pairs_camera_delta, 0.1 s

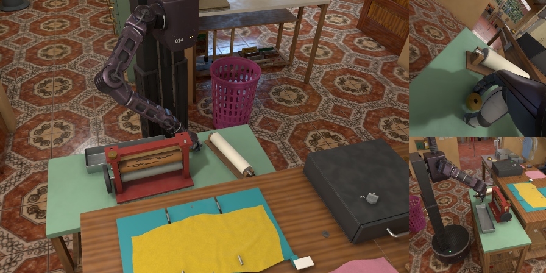R -63 51 1550, -2 75 66, 100 -1 4, 45, tips 13 10 104, 20 67 106, 5 68 105, -9 34 52, -18 33 48. Base. Camera 1080, 2 -75 -66

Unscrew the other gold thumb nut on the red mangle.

position x=+0 y=+0 z=+0 grip=+1 thumb thumb_x=+0 thumb_y=+0 thumb_z=+0 index index_x=+0 index_y=+0 index_z=+0 middle middle_x=+0 middle_y=+0 middle_z=+0 ring ring_x=+0 ring_y=+0 ring_z=+2 little little_x=+0 little_y=+0 little_z=+2 | base forward=+0 left=+0 turn_left=+0.0
